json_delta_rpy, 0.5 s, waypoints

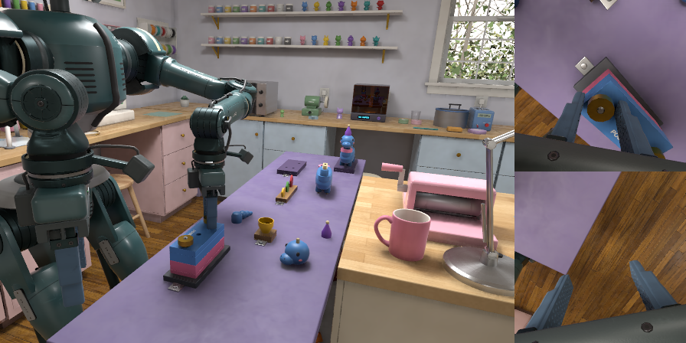R 404 -381 960, 1 0 -100, 68 -74 1, 70. L 400 -17 883, 0 1 -100, 57 -82 -1, 38. Base. Camera 732 -670 1212, -31 90 -29, 94 34 3

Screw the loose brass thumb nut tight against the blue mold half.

{"right": {"position": {"x": -0.1, "y": -0.2, "z": -0.3}}, "left": {"position": {"x": -0.3, "y": 0.0, "z": 0.6}, "rotation": {"roll": -0.4, "pitch": -0.3, "yaw": 26.7}, "grip": 0.21}, "base": {"forward": -0.1, "left": 0.0, "turn_left": 0.0}}
